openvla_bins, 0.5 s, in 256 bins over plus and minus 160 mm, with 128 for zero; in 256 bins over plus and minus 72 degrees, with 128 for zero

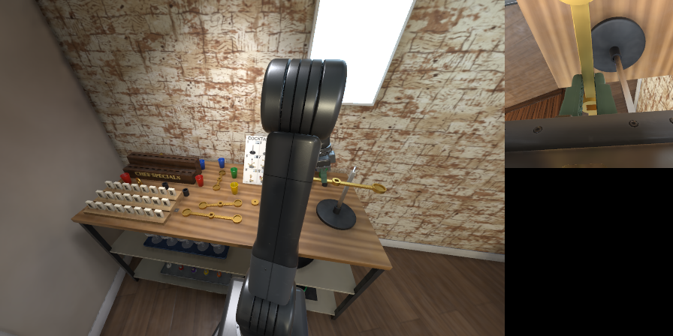R 288 41 679, 29 82 49, 22 -56 80, 14. Base. Head 9 36. Camera 1487, 0 -81 -58

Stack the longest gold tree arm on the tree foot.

188 85 113 128 130 129 1 128 128 128 128 128
